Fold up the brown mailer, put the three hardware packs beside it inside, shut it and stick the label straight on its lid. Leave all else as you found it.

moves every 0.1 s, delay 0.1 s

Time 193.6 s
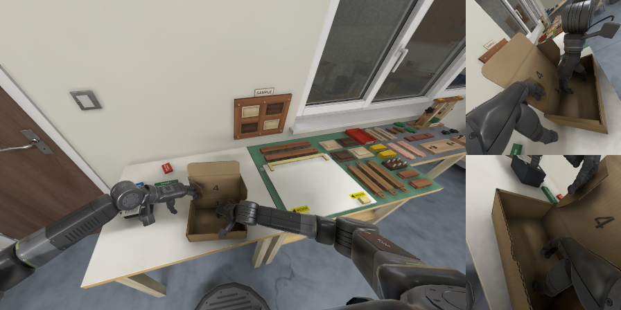C542 R493675330500600500428500570056t514513624i524585625m507584625r490540566l479539560e586617292 L452645332514598511423518439079t515500625i524405625m507407625r490460566l479461559e380595253

R505513496t506490500m499503501 L461501496500513500500
R504509499 L466499489500511500500
R503501501t505492500 L472498479m499501500
R503485501m500504501 L475500482498497502500m499502500e487483479
R503467499500502500500t499501500 L475503492497490504500
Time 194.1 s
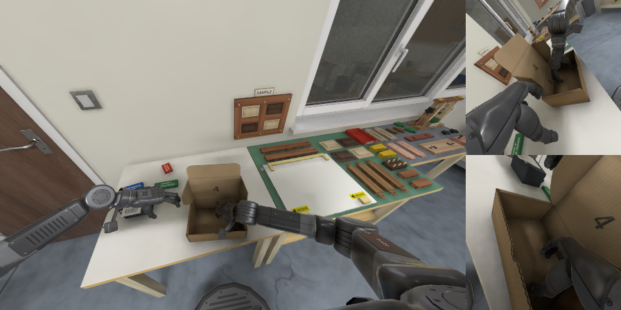C542 R493675330501600500429501570066t519504624i524585625m506585626r490540566l479539560e586617292 L435644325515598509414517452080t515500625i524406625m507404625r490460566l479461559e374589244

R500451494t496505500m500501500 L478505500497485505500
R500449486m500498499e507487510 L481506501496482505500
R505462473500499500500t497504500 L486504502496481504500
R512478462500498500500 L489501504497481504500
R524490463499494500500 L493500505498481503500
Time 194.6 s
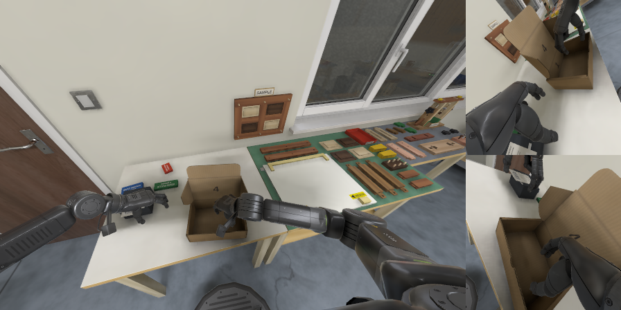C542 R494655322500600500429500570062t516508624i524585625m506585625r490540566l479539560e590612295 L424647324506600505431508428080t515500625i524406625m506406625r490460566l479461559e371583239

R537495472499490500500 L495499507497481502500
R548498485500489500500 L495500508497481502500
R555499494500491500500 L496500509497480502500
R556498505499500500500 L495500509498480502500
R555497512499508500500 L493500509499480501500
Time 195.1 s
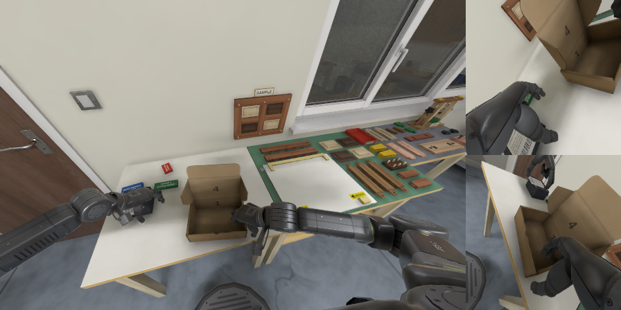C542 R515653313500600501420500560061t515508624i524585625m506585625r490540566l479539560e610603286 L420648328501600501458501409080t515500625i524406625m506406625r490460566l479461559e371584240

R548495520500511500500 L490500508499480500500
R540492527500510500500 L487500506499480500500
R526485535500505502500 L481499505500481500500
R515477541500500505500e506478507 L475500503500481500500
R508471544500496507500e503479511 L467500503500480501500
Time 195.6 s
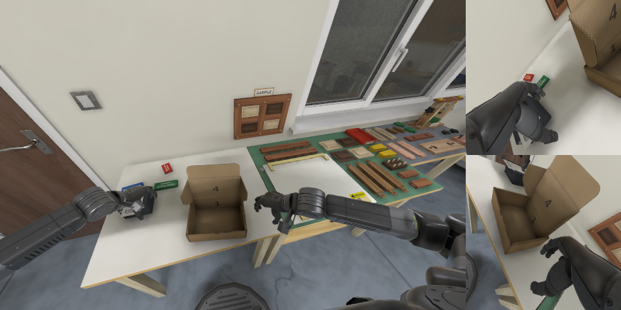C542 R535648327498600500429498570061t515508624i524585625m506585625r490540566l479539560e624588278 L413648332500600500492500400080t515500625i524406625m506406625r490460566l479461559e372587240

R506468544500495509500 L462500502500480501500
R505470541500495511500 L456499502500481500500
R504475536499496511500 L452499503500482500500
R503485525497497511500 L449499505500484500500
R500494515495499510500 L449500508500488500500
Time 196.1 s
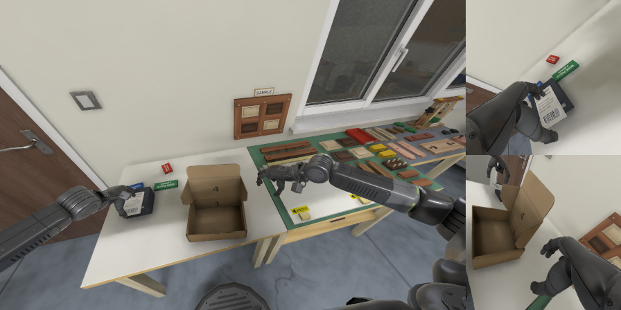C542 R537634347481598498425487565061t515509624i524585625m506585625r490540566l479539560e625580283 L391648333500600500526500403080t515500625i524406625m506406625r490460566l479461559e370585236

R499500509492501510500 L450499515500492500500
R498501508490501510500 L450499521500494501500
R497502508487502511500 L450499524499495500500e505502521
R495503507486502511500 L449501524498495500500
R494503505485503510500 L450502524496495499500
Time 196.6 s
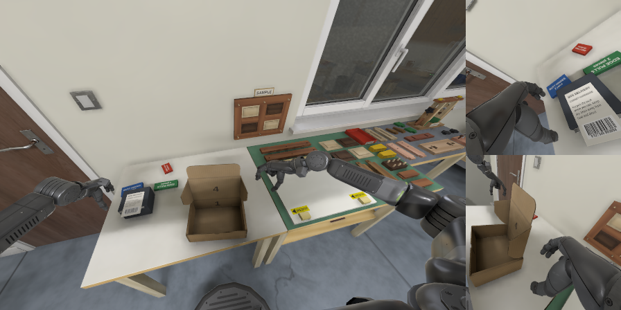C542 R536634352463591482429485568061t515509624i524585625m506585625r490540566l479539560e622583286 L365648342501600499538498408080t515500625i524406625m506406625r490460566l479461559e371585241

R494504504485503510500 L452505522494495498500
R493504503484504509500 L468503515495496498500
R493506503484504509500 L487501505
R492505502483504508500
R492506500483504508500
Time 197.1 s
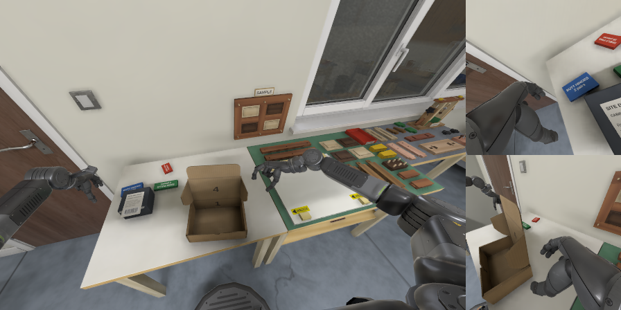C542 R531636353448576461435494576061t515509624i524585625m506585625r490540566l479539560e616590289 L349650349505600492544491411080t515500625i524406625m506406625r490460566l479461559e377587256

R494504499488503505500
L501499500
hold
hold
hold
hold
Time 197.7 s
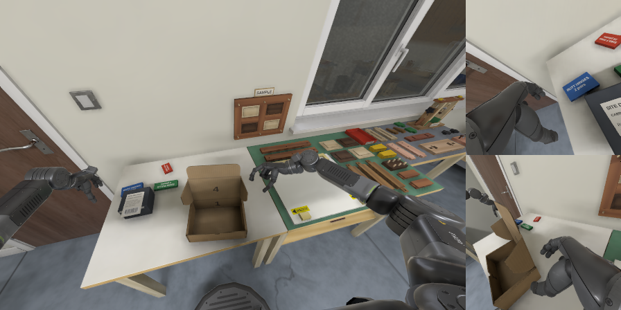C542 R529637353442567453438501578061t515509624i524585625m506585625r490540566l479539560e612593292 L349650349504600492544491411080t515500625i524406625m506406625r490460566l479461559e377587256

hold
R501499498 L500499498
R502498497 L500499497
L500498497
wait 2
L501499499
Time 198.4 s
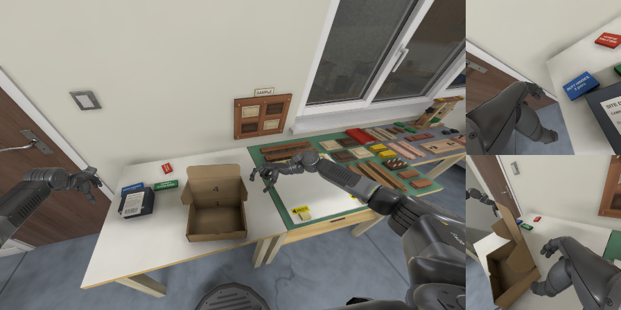C542 R529637352442567453438501578061t515509624i524585625m506585625r490540566l479539560e613593291 L349650348504600492544491411080t515500625i524406625m506406625r490460566l479461559e377587255

B501505497
B506517488
B512530477
B515536472
B513531476
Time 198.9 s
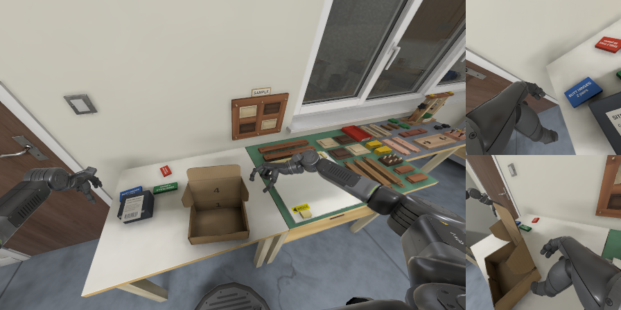C542 R528637353442567453438501578061t515509624i524585625m506585625r490540566l479539560e611593293 L347649349503600492544492411080t515500625i524406625m506406625r490460566l479461559e376587254

B507518487
R507500498500501501500
hold
hold
hold
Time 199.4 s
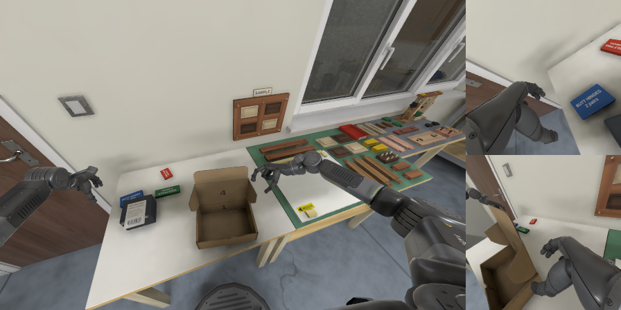C542 R531637352441566454438501579061t515509624i524585625m506585625r490540566l479539560e613592290 L350649348503600492544492411080t515500625i524406625m506406625r490460566l479461559e376587255

hold
hold
R498499500
hold
hold
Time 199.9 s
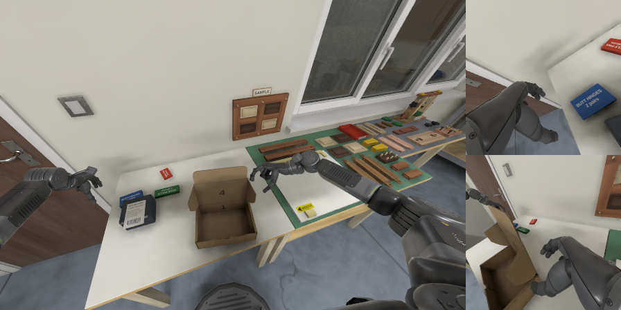C542 R529637352442567453438501579061t515509624i524585625m506585625r490540566l479539560e614593291 L349650348504600492544491411080t515500625i524406625m506406625r490460566l479461559e377587255

hold
L518499508501499500500t500501499i500501500
L534501518501498500500t500496500i500504500m500503500
L543503522t500499500i500501501m500501501
L539503520501498501500
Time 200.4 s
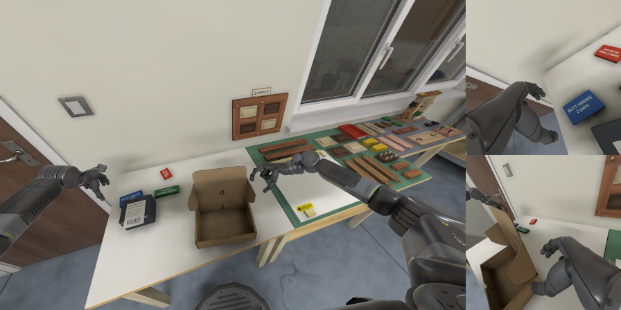C542 R529637352442567453438501579061t515509624i524585625m506585625r490540566l479539560e613593291 L357651353504600493545492411076t515499624i524408625m506407625r490460566l479461559e378588257

L532505515i500499500
L523507511
L511511504500499500500
L503516500
L497524497499500500500
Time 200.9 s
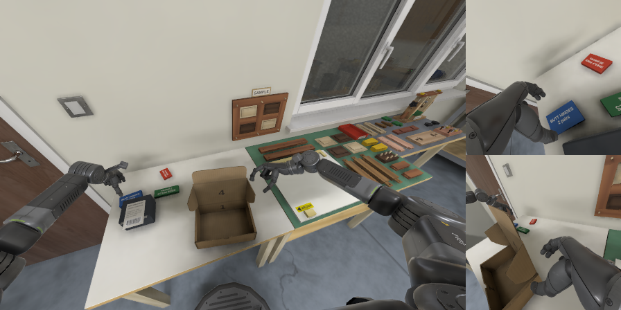C542 R529637352442567453438501579061t515509624i524585625m506585625r490540566l479539560e613593291 L369655359503600494547493412077t515499625i524407625m506407626r490460566l479461559e383592263

L495527495
L496518496499500499500
L499507498
hold
hold
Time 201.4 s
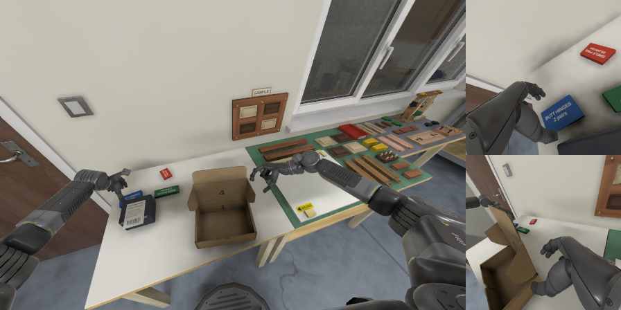C542 R529637352442567453438501579061t515509624i524585625m506585625r490540566l479539560e613593291 L368664358505600492547491412077t515499625i524407625m506407626r490460566l479461559e386595264

R500499499
hold
hold
L500499500
hold
L500498500
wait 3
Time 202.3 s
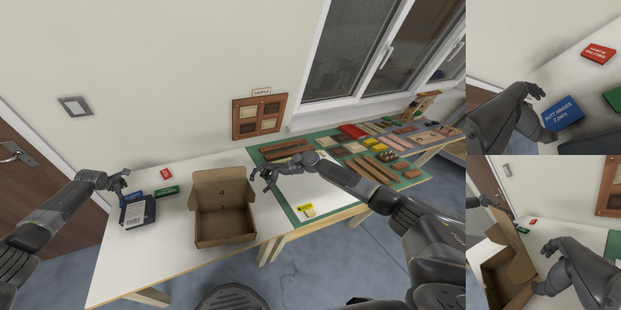C542 R529637352442567453438501579061t515509624i524585625m506585625r490540566l479539560e613593291 L367664359504600492547491412077t515499625i524407625m506407626r490460566l479461559e386595264

L501510499
L502520499499500500500
L503524499
L502519499499500500500
L501516499
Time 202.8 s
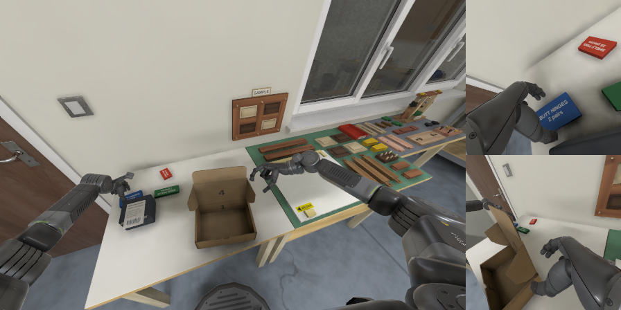C542 R529637352442567453438501579061t515509624i524585625m506585625r490540566l479539560e613593291 L368672359505599491547490412077t515499625i524407625m506407626r490460566l479461559e389598267

L500512499
L500506499
Lm500499500
hold
hold
L501502497501500500500t500498500i500503500m500503500
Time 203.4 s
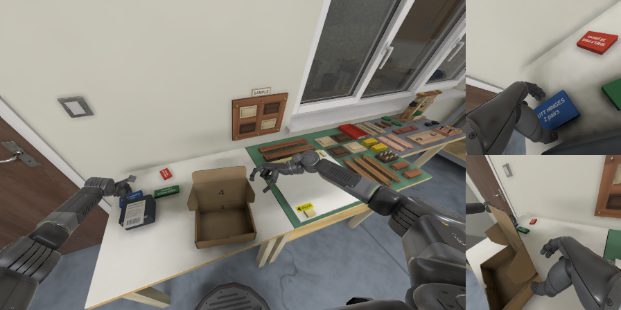C542 R529637352442567454438501579061t515509624i524585625m506585625r490540566l479539560e612593291 L368675359504600491547490412077t515499625i524407625m506407625r490460566l479461559e391600269

L502501495502500500500t500496500i500505500m500505501
L502500494502500501500i500505500
L502500494502500501500t500496500i500505500m500505500e493499491
Lt500496500i500505500m500505500
L501499497i500505500m500505500
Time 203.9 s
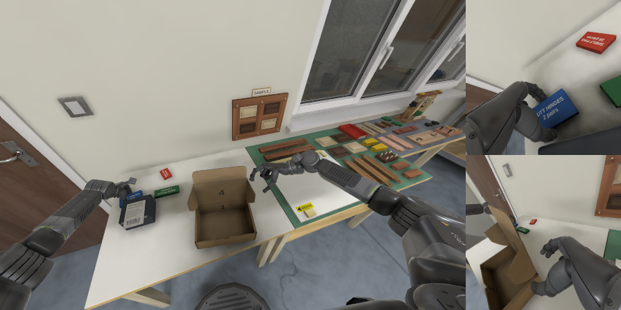C542 R529637352442567453438501579061t515509624i524585625m506585625r490540566l479539560e613593291 L369676358502600495547494412068t515496625i524413625m506412625r490460566l479461559e389600265

Lt500496500i500505500m500505500
Lt500496500i500505500m500505500
Li500505500m500505500
Lt500501500i500501500m500505500
Li500499500m500501500
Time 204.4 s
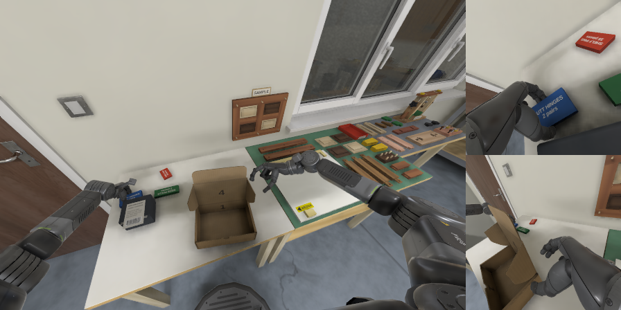C542 R529637352442567453438501579061t515509624i524585625m506585625r490540566l479539560e613593291 L369676357503600495547494412057t515491625i524419625m506419625r490460566l479461559e388600264

Lt500494500i500502500m500501500
Lt500487499i499505499m500503499r500500497l500500498
Lt501483499i499508500m500506499l501500497
Lt501486499r500500497
Lt501485498i500509499m500508498r500500497l501499497
Lr500500497
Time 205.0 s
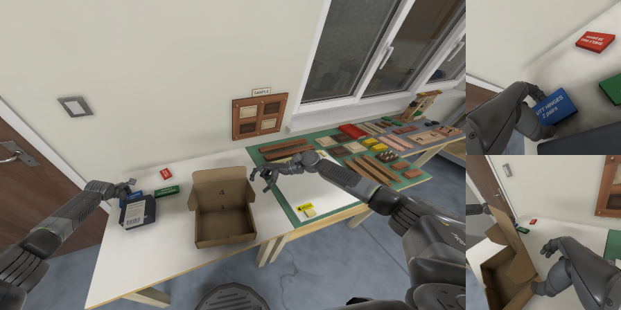C542 R529637352442567453438501579061t515509624i524585625m506585625r490540566l479539560e613593291 L369676357503600495547494412054t515489625i524420626m506420625r490460563l479461557e388600264

Ll500500498
Li499508499m500507499r500500497l500500498
hold
L500496500t501485499r500499497l500499498
L500485501
L499471503
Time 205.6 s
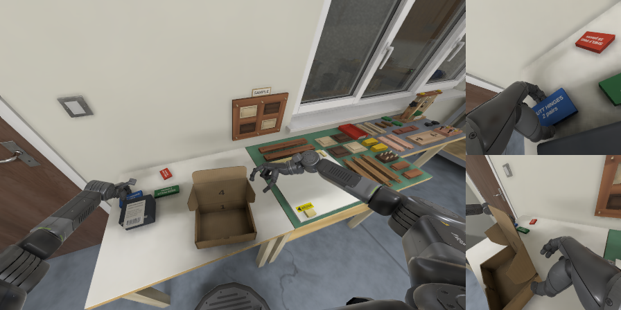C542 R529637352442567453438501579061t515509624i524585625m506585625r490540566l479539560e613593291 L369676357503600495547494412053t515489624i524421625m506421625r490460558l479460553e388600264

L499457502r500499499l500499499
L500450499
L505454495501501500500
L511462491r499499499
L525473481502502501500
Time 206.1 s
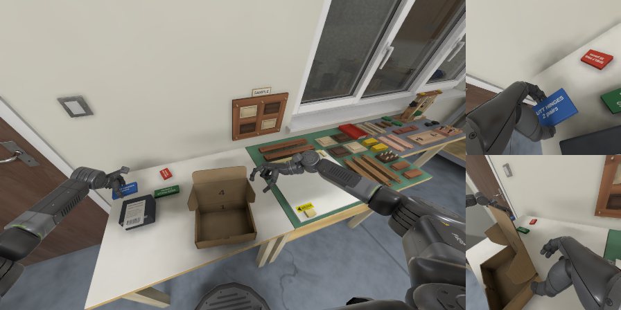C542 R529637352442567453438501579061t515509624i524585625m506585625r490540566l479539560e613593291 L369656358502600496547495412053t515489624i524421625m506421625r490458557l478458551e382593260

L538481472504504502500
L546489465503505502500e485493469
L547494464501505500500
L548498465500505499500
L548500465500505499500
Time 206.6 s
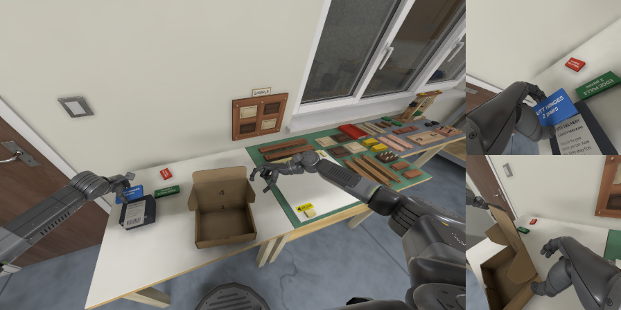C542 R529637352442567453438501579061t515509624i524585625m506585625r490540566l479539560e613593291 L387648345499600500541500409053t515489624i524421625m506421625r490458556l478458551e375590247

L547499465500505500500
L547499465500505500500
L547499465499504499500
L547499465499504499500
L547499466500504500500
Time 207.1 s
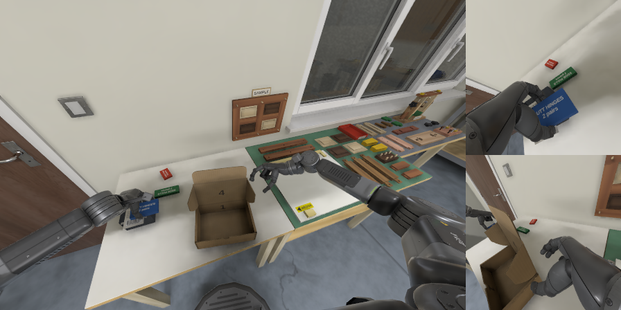C542 R529637352442567453438501579061t515509624i524585625m506585625r490540566l479539560e613593291 L409648329500600501534501406053t515489624i524421625m506421625r490458556l478458551e373591239

L547499466500504500500e506512501
L546502465499504500500e507514503
L545504464499504500500
L544508466500504499500
L545509470500503499500
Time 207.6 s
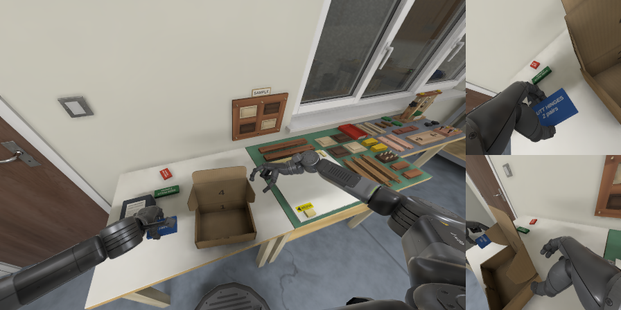C542 R529637353442567453438501579061t515509624i524585625m506585625r490540566l479539560e612593291 L435649310499600500527500404053t515489624i524421625m506421625r490458556l478458551e377598240

L549505478500503500500
L553499487500503500500
L556496495499503500500e544534530
L557496500499503500500e549530534
L556497508e552525534
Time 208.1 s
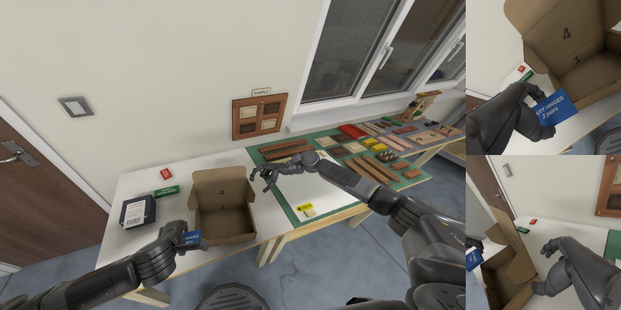C542 R529637353442567454438501579061t515509624i524585625m506585625r490540566l479539560e612593292 L461651301500600500522500402053t515489624i524421625m506421625r490458556l478458551e393616247

L553498516500502500500e552519532
L546499526500502499500e546510531
L537500534500502499500e537503529
L524503541500502499500e526497524
L512509542e515494518
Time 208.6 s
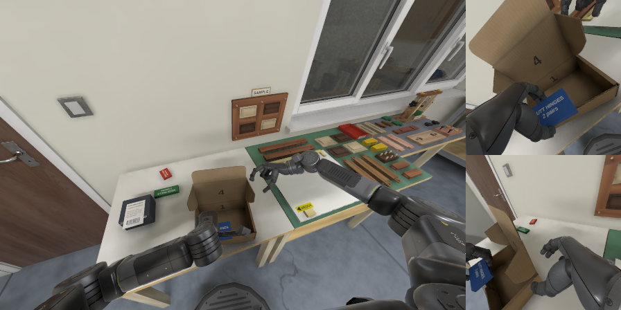C542 R529637352442566453438501579061t515509624i524585625m506585625r490540566l479539560e612593291 L486651311500600500518500402053t515489624i524421625m506421625r490458556l478458551e417623264

L499524531498501499500
L491538517496501499500
L491545506496501499500
L495542501
L498531498e500505492
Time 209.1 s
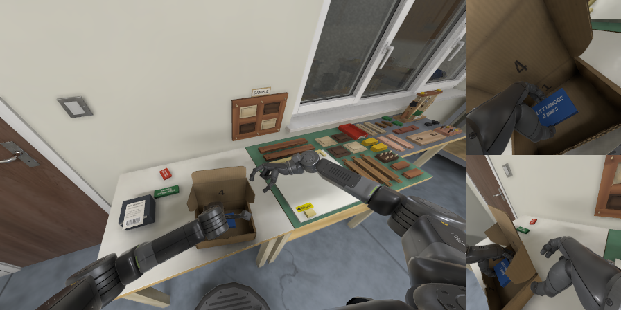C542 R529637352442567453438501579061t515509624i524585625m506585625r490540566l479539560e612593291 L487665324500600494516494402053t515489624i524421625m506421625r490458556l478458551e420623266

L499520498e500502496
L499509499
hold
L499499499
hold
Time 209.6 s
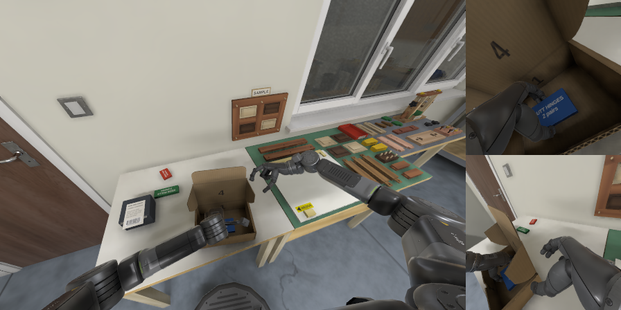C542 R529637352442566453438501579061t515509624i524585625m506585625r490540566l479539560e612593291 L487675324501600494516494401053t515489624i524421625m506421625r490458556l478458551e420625264

hold
Lt502485498r500499499
L499499499t502488499i500506499m499505499
Lt500496500i500502500m500502500r500500499
Lt499501500i500499500m500499500r500501500
L499492499t499501500i500499500m500499500
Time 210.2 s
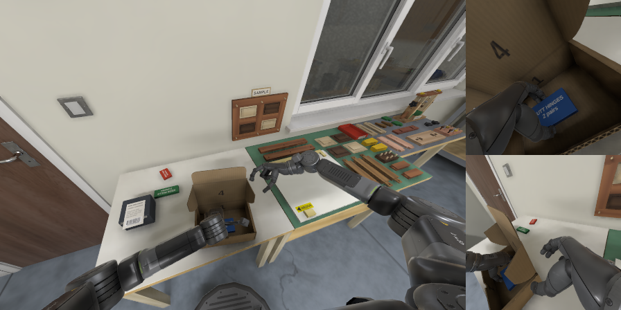C542 R529637352442566453438501579061t515509624i524585625m506585625r490540566l479539560e612593291 L487675324501600494516494401055t516490624i524420625m506420625r490457556l478458551e420625264

L500481499t500502500i500498500m500498500
L502466498502500500500t500502500i500498500m500498500
L504455495503500500500t500505500i500494500m500493500r500500502l500501501
L505455487504499501500i500492500m500492500r500500504e501496508
L503463478503499501500t500503500r500503504l501502505e500498504
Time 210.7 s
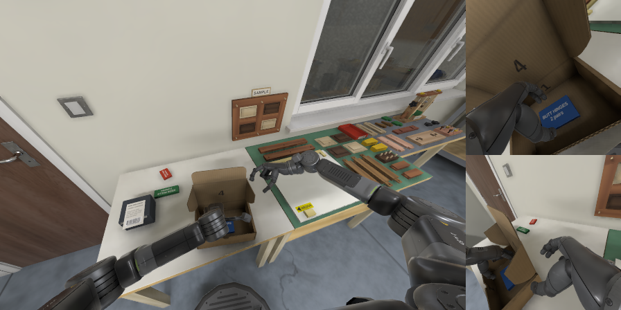C542 R529637352442566453438501579061t515509624i524585625m506585625r490540566l479539560e612593291 L488661323501600497516497401064t515494624i524415625m506415625r490458557l478459552e420624266

L494477464502499501500r500501506l500500504e492502492
L482488456r500500504l500501503e481504480
L467496457500499500500r500500504l500500502e467500472
L456499466r500500502e457493470
L448500478500499500500r500500502l501500502e450485469
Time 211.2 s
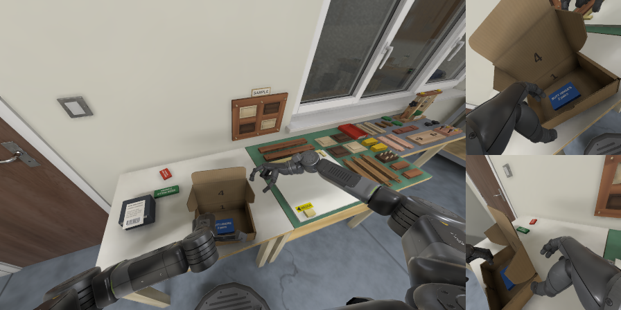C542 R529637352442566453438501579061t515509624i524585625m506585625r490540566l479539560e612593291 L480652305500600501518500402071t515496624i524411625m506411625r490460564l478460557e413624260

L445500487r500500502e448477469
L442500495499498500500l500500502e448469470
L443500501l500500501e453464472
L449497510500498500500l500500501e462466480
L458494518e474470490
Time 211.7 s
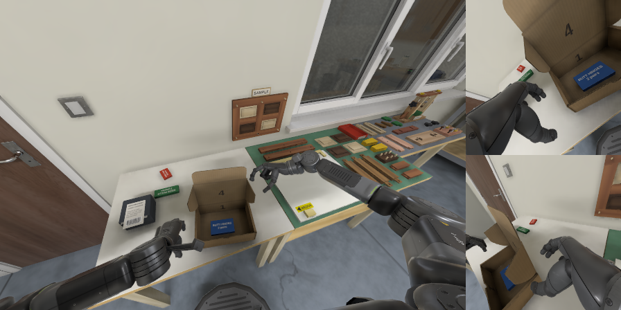C542 R529637353442567454438501579061t515509624i524585625m506585625r490540566l479539560e612593291 L452652301500600500520500402071t515496624i524411625m506411625r490460566l478460559e387611244

L468489532500498500500
L473486544
L475490551500498500500
L474495551
L474498551501498500500
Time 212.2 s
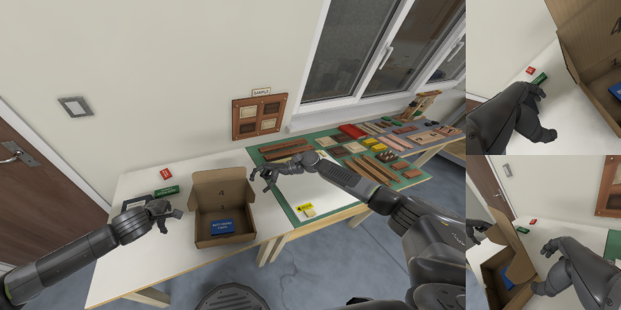C542 R529637353442567454438501579061t515509624i524585625m506585625r490540566l479539560e612593291 L436648321500600499524499403071t515496624i524411625m506411625r490460566l478460559e380601245

L474499551501497500500e506496522
L475499551501497501500e508496525
L477499551500498501500
L478499550500498500500
L478502548501497500500
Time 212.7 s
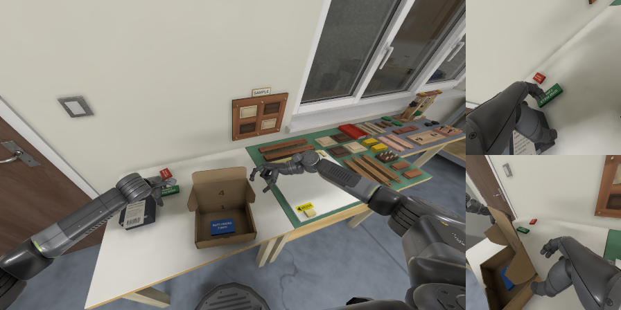C542 R529637352442567453438501579061t515509624i524585625m506585625r490540566l479539560e612593291 L423648347500600499527499404071t515496624i524411625m506411625r490460566l478460559e383599257

L480513543
L483527537501498500500
L486540529
L490545522501498501500
L494532512
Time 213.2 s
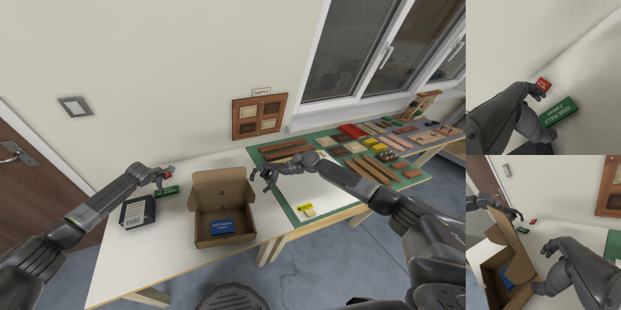C542 R529637352442567453438501579061t515509624i524585625m506585625r490540566l479539560e613593291 L414660367501600499531499405071t515496624i524411625m506411625r490460566l478460559e393601269

L498514503
hold
hold
hold
hold
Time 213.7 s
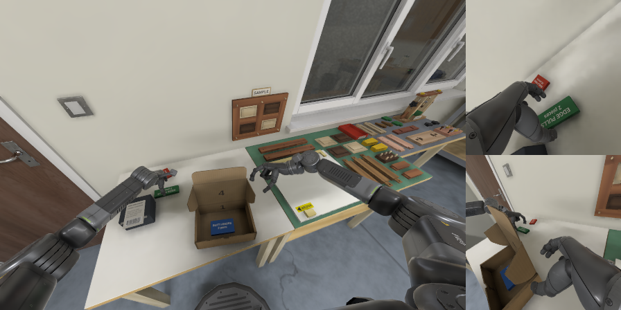C542 R529637352442567454438501579061t515509624i524585625m506585625r490540566l479539560e613593291 L413666369500600500532500405071t515496624i524411625m506411625r490460566l478460559e397604271

hold
L501500500
hold
hold
hold
L501511499t500495500i500505500m500505500e503501502
